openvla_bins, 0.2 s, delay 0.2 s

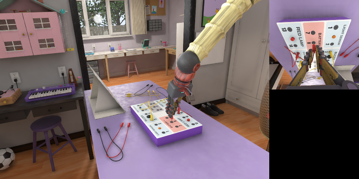R 177 107 802, -8 75 66, -94 17 -31, 10. Base. Camera 490, -6 -94 -34

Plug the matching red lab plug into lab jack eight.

128 128 128 128 128 128 11 128 128 128
